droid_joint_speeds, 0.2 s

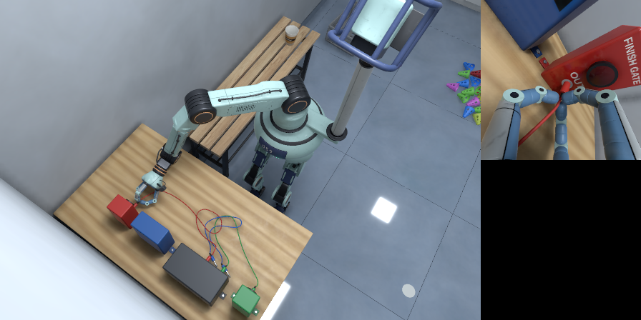R joints 38 70 86 -45 -57 78, 624 -338 45, 94 -1 -35, 16 -87 46, 6, tips 0 -12 132, 8 5 132, -9 6 132. Torso joints 309. Base. Camera 861 333 1551, -39 -25 -89, -57 82 2

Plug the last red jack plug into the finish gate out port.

[0.00, 0.00, 0.00, 0.00, 0.00, 0.00, 0.85, 0.000, -0.010, 0.002, 0.010, 0.006, 0.001, -0.009, 0.006, 0.002, 0.000, 0.000, 0.000, 0.00]
